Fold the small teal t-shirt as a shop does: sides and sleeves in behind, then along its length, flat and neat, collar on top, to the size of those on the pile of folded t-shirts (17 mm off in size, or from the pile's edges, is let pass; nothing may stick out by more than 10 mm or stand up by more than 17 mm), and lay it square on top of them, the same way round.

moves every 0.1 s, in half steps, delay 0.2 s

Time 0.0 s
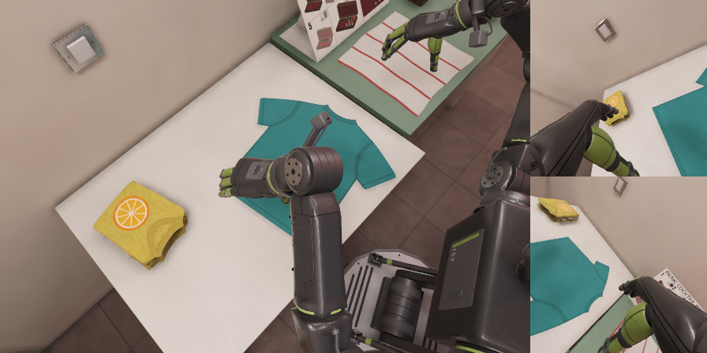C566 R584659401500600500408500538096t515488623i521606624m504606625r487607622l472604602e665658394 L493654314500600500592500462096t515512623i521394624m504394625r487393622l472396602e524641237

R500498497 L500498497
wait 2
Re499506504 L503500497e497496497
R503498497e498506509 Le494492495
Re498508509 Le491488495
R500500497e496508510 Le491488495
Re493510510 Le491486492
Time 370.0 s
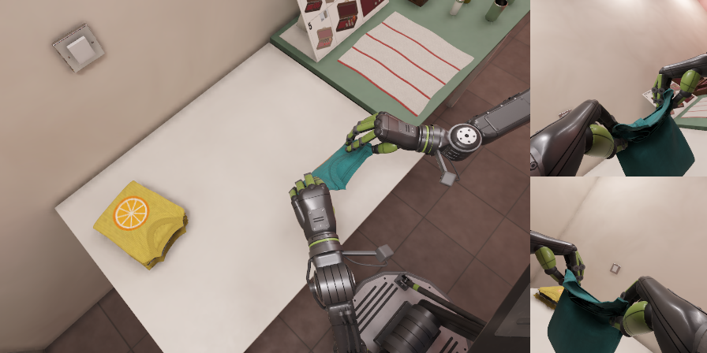C566 R546670346424565505438426524002t515534625i523551626m504552627r488548622l472549609e668647369 L524669323496565576524574437004t514465626i518446626m504447626r487453621l472451609e549710221

R502494494
hold
L501498496
hold
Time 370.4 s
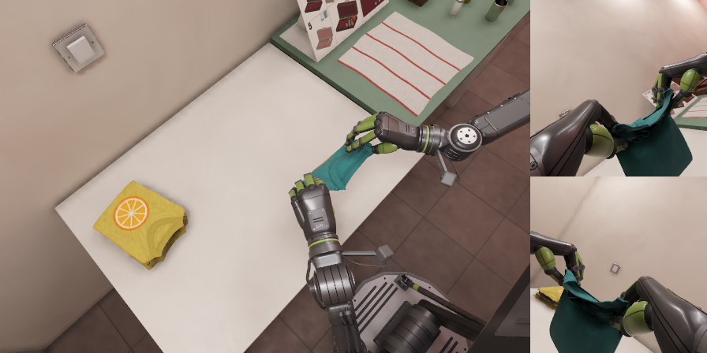C566 R546670346424565504438426524002t515534625i523551626m504552627r488548622l472549609e668647369 L523670323496565576524574437004t514465626i518446626m504447626r487453621l472451609e549710221

hold
hold
hold
B504504503
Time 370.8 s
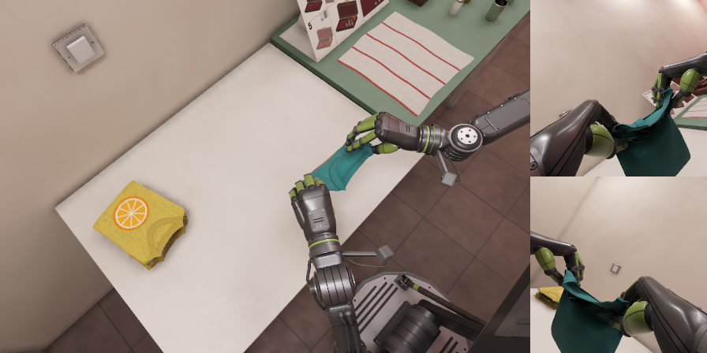C566 R546670346424565505438426524002t515534625i523551626m504552627r488548622l472549609e668647369 L524670323496565576524574437004t514465626i518446626m504447626r487453621l472451609e549710221

B512511509
B521519515
B529526521
B536533527
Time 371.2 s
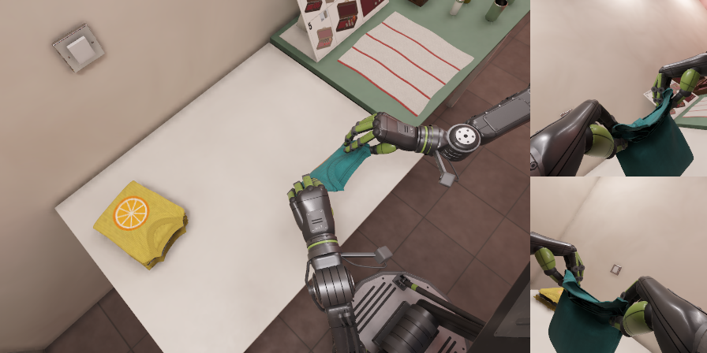C566 R542669344424565503438425523002t515534625i523551626m504552627r488548622l472549609e658647370 L519669321494565576525574438004t514465626i518446626m504447626r487453621l472451609e543710219

B542539531
B545542533
B546544534
B546544535
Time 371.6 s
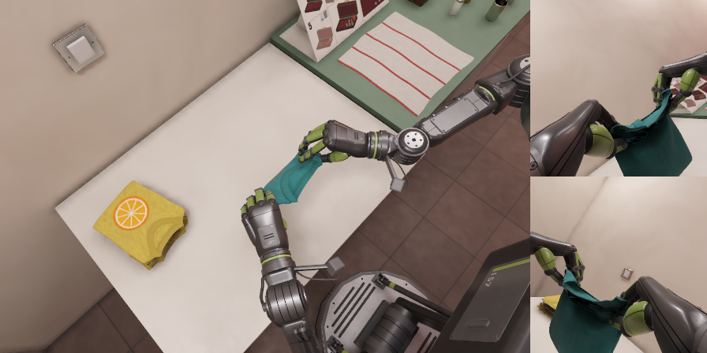C566 R510670337424565497436426518002t515534625i523551626m504552627r488548622l472549609e623647373 L489670312488565575531574440004t514465626i518446626m504447626r487453621l472451609e522710212

B545542534
B542538531
L504496498 B536533527
B530528522
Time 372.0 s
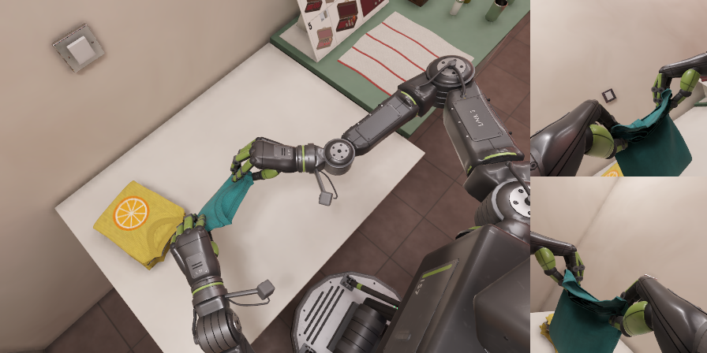C566 R473670325425565489434426511002t515534625i523551626m504552627r488548622l472549609e583647372 L455670298481565573537574444004t513465626i518446626m504447626r487453621l472451609e499710202

B522521517
B513512510
hold
hold
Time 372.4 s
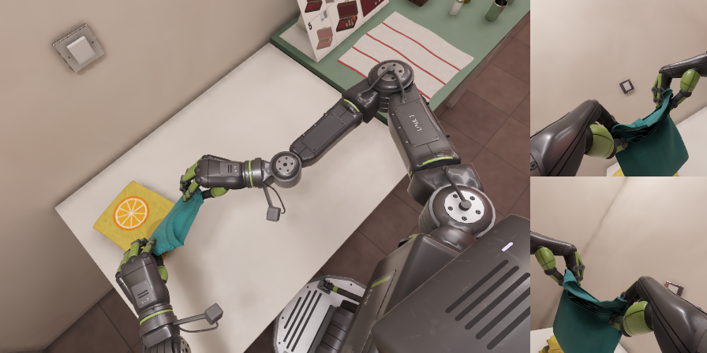C566 R452670316426565485433426507002t515534625i523551626m504552626r488548622l472549609e565647370 L436670288477565572540574446003t513465626i518446626m504447626r487453621l472451609e488710196

hold
hold
hold
hold
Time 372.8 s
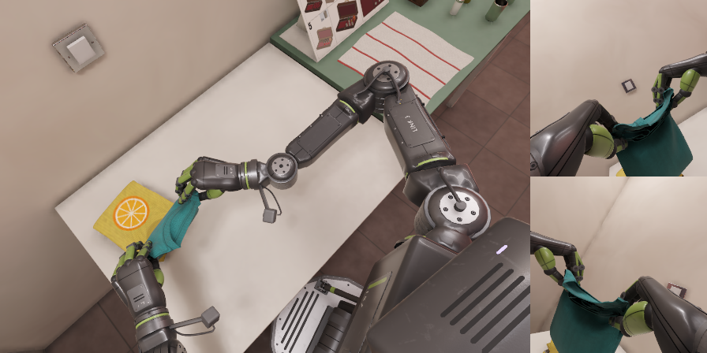C566 R453670316425565484434425507002t515534625i523551626m504552626r488548622l472549609e563647370 L437669288476565572540574446003t513465626i518446626m504447626r487453621l472451609e487710196

hold
hold
hold
hold
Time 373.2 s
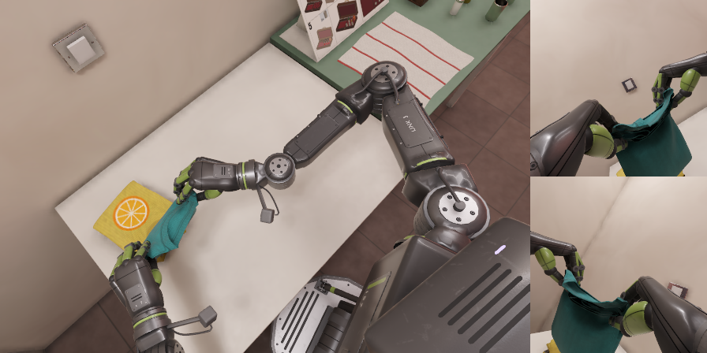C566 R451670315426565484433426507002t515534625i523551626m504552626r488548622l472549609e562647370 L435670287476565572540574446003t513465626i518446626m504447626r487453621l472451609e487710196

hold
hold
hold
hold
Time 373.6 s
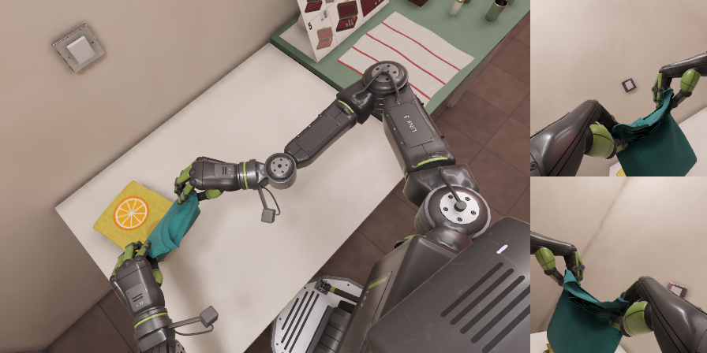C566 R452670316426565484433426507002t515534625i523551626m504552626r488548622l472549609e562647370 L435669287476565572540574446003t513465626i518446626m504447626r487453621l472451609e487710196

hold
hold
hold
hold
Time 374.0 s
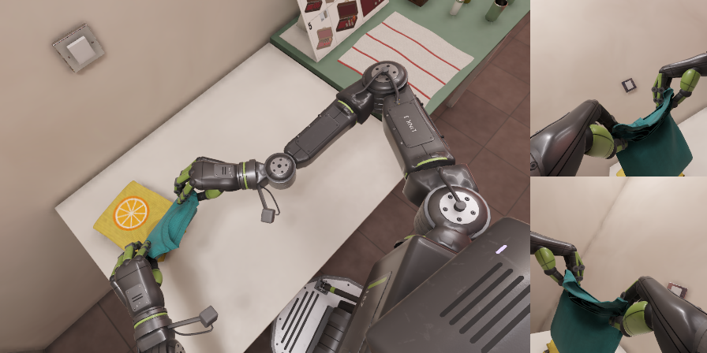C566 R451670315426565484433426507002t515534625i523551626m504552626r488548622l472549609e562647370 L435669287476565572540574446003t513465626i518446626m504447626r487453621l472451609e487710196

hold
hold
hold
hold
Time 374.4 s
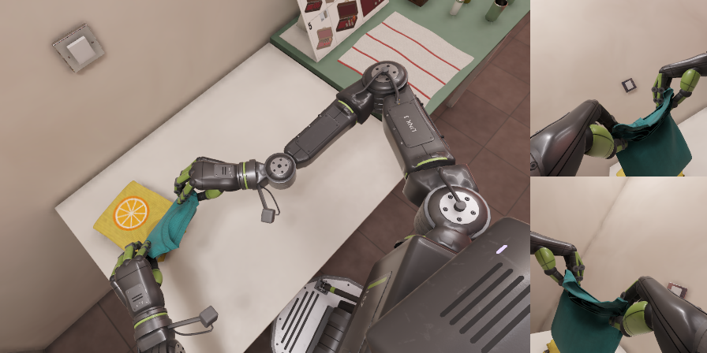C566 R451670315426565484433426507002t515534625i523551626m504552626r488548622l472549609e562647370 L435669287476565572540574446003t513465626i518446626m504447626r487453621l472451609e487710196

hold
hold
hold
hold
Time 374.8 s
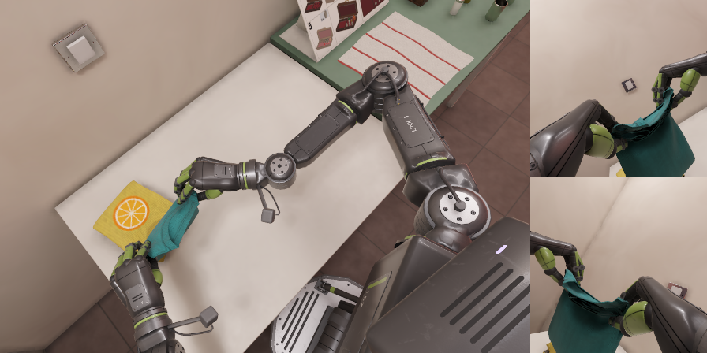C566 R451670315426565484433426507002t515534625i523551626m504552626r488548622l472549609e562647370 L435669287476565572540574446003t513465626i518446626m504447626r487453621l472451609e487710196

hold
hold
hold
R492496501 L492496501
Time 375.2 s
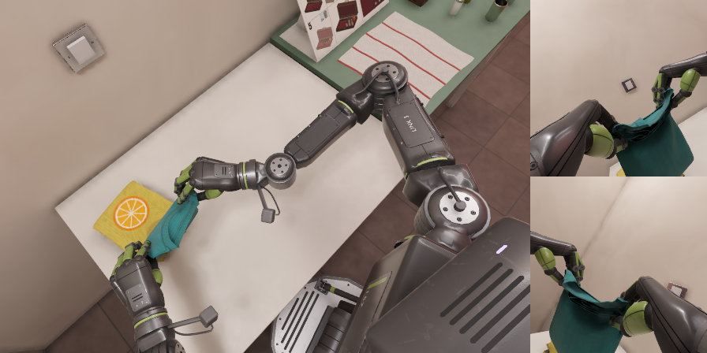C566 R451670315426565484433426507002t515534625i523551626m504552626r488548622l472549609e562647370 L435669287476565572540574446003t513465626i518446626m504447626r487453621l472451609e487710196

R479494505e481486499 L479494505
R473494508500502500500e475478497 L471494509500502500500
R471494509e476484495 L469494510
R469494510500502500500e476486495 L466494510
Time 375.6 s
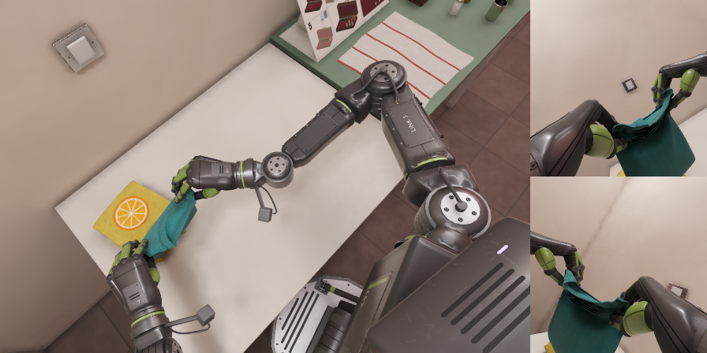C566 R448670317426565484433426507002t515534625i523551626m504552626r488548622l472549609e559645370 L432669289476565572540574446003t513465626i518446626m504447626r487453621l472451609e484708197

R468496511 L464496513500502500500
R464494513500502500500 L460494516
R460494516500502500500 L455494515502502501500
R456494518500504500500e467494491 L452496515
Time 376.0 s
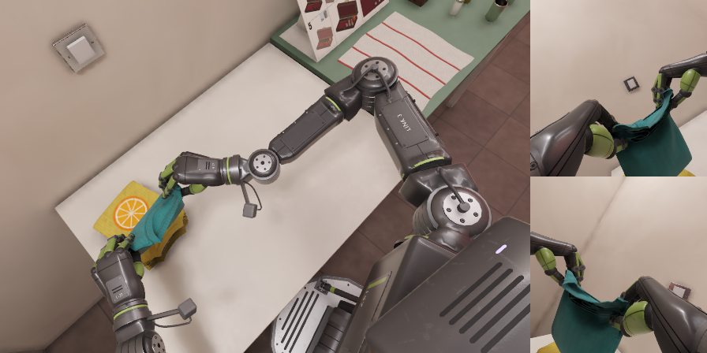C566 R442669319426565485433426508002t515534625i523551626m504552626r488548622l472549609e555643369 L425668291477566572539574445003t513465626i518446626m504447626r487453621l472451609e480705199

R454494516e464494489 L451496517500502500500
R453496518500502500500e465488487 L452496520500502500500
R452496520500502500500e460482484 L449496520500502500500
R449496520500504500500e457478482 L448496522502502501500
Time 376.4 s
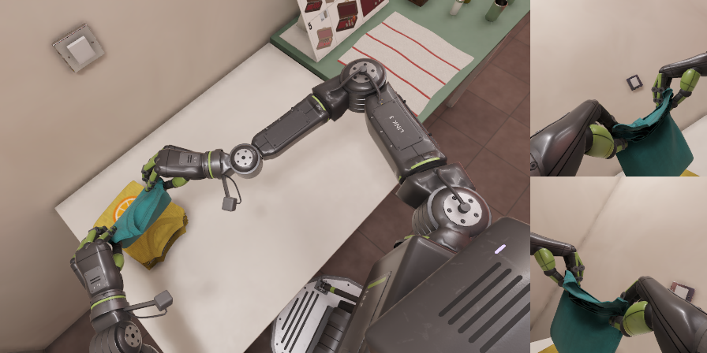C566 R432669323426565486433426509002t515534625i523551626m504552626r488548622l472549609e549642367 L415668295478565573538574445003t513465626i518446626m504447626r487453621l472451609e472701201

R448498522e457486482 L445498522
R445498525e458498480 L443498526500502500500
R442498530502502501500e456500476 L440498529
R440500533 L439500535
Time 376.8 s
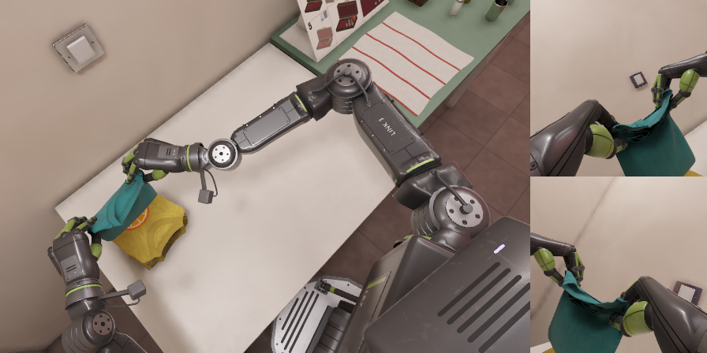C566 R418669328425565487433426510002t515534625i523551626m504552626r488548622l472549609e538638362 L401668301480565573537574444003t513465626i518446626m504447626r487453621l472451609e464692208

R440498536 L439500538499500502500
R445502537 L445502537e469442540
R451504534499502502500 L452504533e471442538
R464504526 L461504524
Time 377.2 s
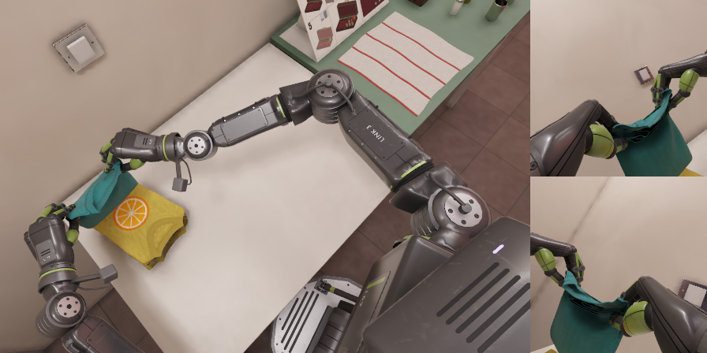C566 R406669335425565488434426510002t515534625i523551626m504552626r488548622l472549609e531640358 L388668308481565573537574444003t513465626i518446626m504447626r487453621l472451609e459684215

R475506519500502500500 L473506518502500501500
R484508513 L483508510
R491512506 L491512506
R496518502 L495518504
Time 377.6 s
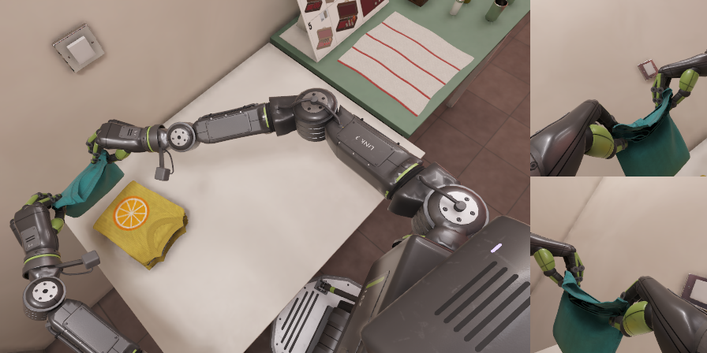C566 R397671341425565488434426511002t515534625i523551626m504552626r488548622l472549609e524647352 L379670314481565574536574444003t513465626i518446626m504447626r487453621l472451609e455674222

R497522500 L497522500
R499522502 L500524500
R502520501 L503522500
R504510498
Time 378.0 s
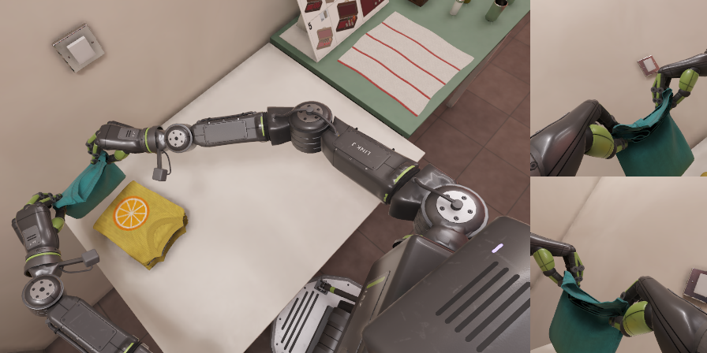C566 R394676343425565489434426512002t515534625i523551626m504552626r488548622l472549609e522656348 L376675316481565574536575444003t513465626i518446626m504447626r487453621l472451609e455672226

L504500498
R504494498
hold
L502496497
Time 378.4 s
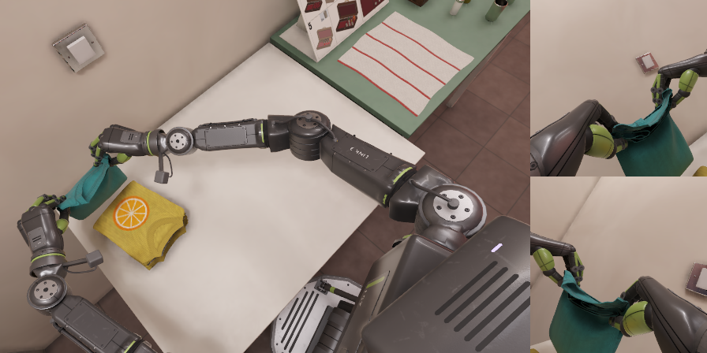C566 R394679343425565489434426512002t515534625i523551626m504552626r488548622l472549609e522658347 L376678316481565574536575444003t513465626i518446626m504447626r487453621l472451609e456672226

hold
hold
hold
R507494497 L505494496
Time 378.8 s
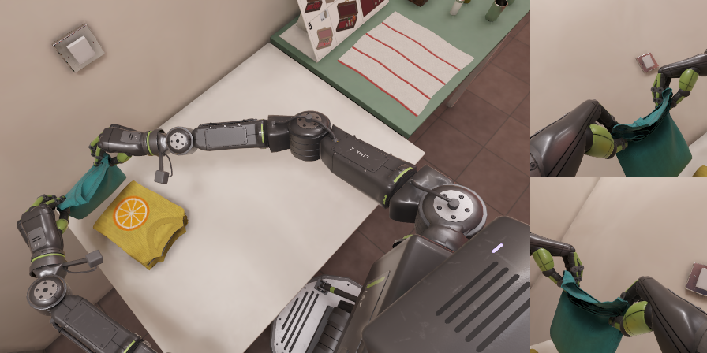C566 R394679343425565489434426512002t515534625i523551626m504552626r488548622l472549609e522658347 L376678316481565574536575444003t513465626i518446626m504447626r487453621l472451609e456672226

hold
L505496496
hold
hold
